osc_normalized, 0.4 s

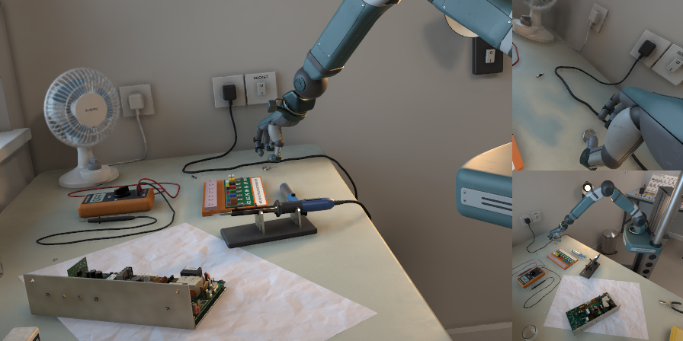R 734 109 23, 9 23 -97, 98 -17 6, 20, tips 17 22 107, 17 71 108, 6 43 74. Base. Camera -450 986 417, 78 -56 -27, -60 -80 -9

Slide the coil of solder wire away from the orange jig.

[0.002, -0.001, -0.152, 0.116, 0.022, -0.125, 0.68, 0.000, 0.034, -0.002, 0.000, -0.031, 0.000, 0.000, 0.000, 0.000, 0.000, 0.000, 0.000]
